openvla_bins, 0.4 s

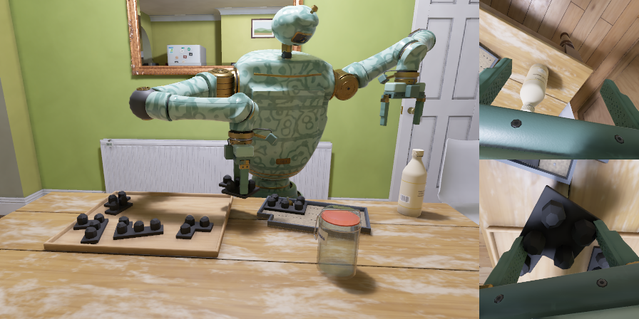R 2 70 849, -1 97 26, 20 26 -95, 82. L 517 -123 961, 0 97 25, 98 -5 19, 110. Base. Camera 1040, 0 -97 -25

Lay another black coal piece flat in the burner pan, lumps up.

204 139 108 128 92 117 167 128 128 128 128 128 128 255 128 128 128
